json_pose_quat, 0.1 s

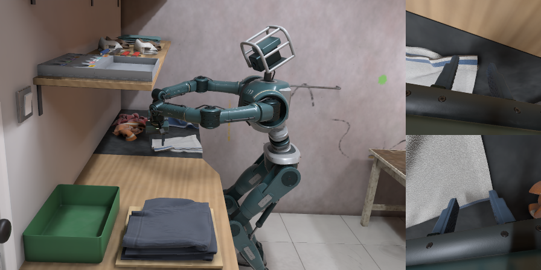R 587 -83 863, 2 -1 -100, 99 14 2, 52. L 571 110 866, 1 -32 -95, 99 11 -2, 47. Base. Camera 439 1941 1516, -5 -95 -31, -100 3 6
{"right": {"position": [0.587, -0.083, 0.863], "rotation": [0.010, 0.657, 0.754, 0.003], "gripper": 0.052}, "left": {"position": [0.571, 0.110, 0.866], "rotation": [0.114, 0.658, 0.735, -0.117], "gripper": 0.047}, "base": [0.000, 0.000, 0.000]}

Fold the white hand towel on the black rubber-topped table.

{"right": {"position": [0.586, -0.069, 0.868], "rotation": [0.015, 0.596, 0.803, 0.007], "gripper": 0.049}, "left": {"position": [0.553, 0.108, 0.872], "rotation": [0.105, 0.608, 0.779, -0.115]}}
